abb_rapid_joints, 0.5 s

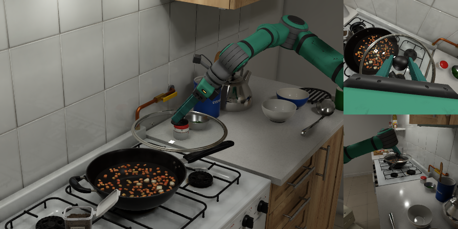R joints -20 107 -83 118 -109 78 -102, 247 616 250, 27 56 -78, 91 -42 0, 53. Camera -1392 945 983, 90 -17 -40, -17 -98 2
MoveAbsJ [-19.6,107.5,-83.0,117.8,-108.8,78.2,-102.1], vmax, fine, tool0;
g_MoveTo 53.0;

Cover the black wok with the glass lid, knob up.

MoveAbsJ [-35.1,106.4,-86.4,102.5,-109.9,75.7,-108.1], vmax, fine, tool0;
g_MoveTo 42.9;
